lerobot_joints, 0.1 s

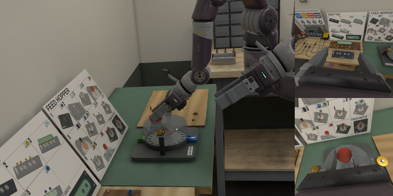R joints -22 20 67 87 -135 46 -5, 481 -142 127, 72 -26 -64, -34 -94 -1, 46. L joints 52 -5 38 123 102 52 12, 400 350 338, 85 -15 -50, -29 -93 -23, 94. Torso joints 788. Base. Camera 699 1215 678, -13 -93 -33, -98 18 -10
{"right_j1.pos": -21.7, "right_j2.pos": 19.7, "right_j3.pos": 66.6, "right_j4.pos": 87.4, "right_j5.pos": -135.0, "right_j6.pos": 45.6, "right_j7.pos": -5.0, "right_grip.pos": 48, "left_j1.pos": 52.4, "left_j2.pos": -5.5, "left_j3.pos": 38.5, "left_j4.pos": 122.9, "left_j5.pos": 102.3, "left_j6.pos": 51.6, "left_j7.pos": 12.1, "left_grip.pos": 100, "t1.pos": 788.1, "forward.pos": 0.0, "left.pos": 0.0, "turn_left.pos": 0.0}

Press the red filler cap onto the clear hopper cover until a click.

{"right_j1.pos": -21.9, "right_j2.pos": 19.9, "right_j3.pos": 66.4, "right_j4.pos": 87.3, "right_j5.pos": -134.8, "right_j6.pos": 45.5, "right_j7.pos": -5.3, "right_grip.pos": 59, "left_j1.pos": 52.4, "left_j2.pos": -5.4, "left_j3.pos": 38.6, "left_j4.pos": 122.8, "left_j5.pos": 102.4, "left_j6.pos": 51.6, "left_j7.pos": 12.0, "left_grip.pos": 100, "t1.pos": 788.4, "forward.pos": 0.1, "left.pos": 0.1, "turn_left.pos": 0.0}
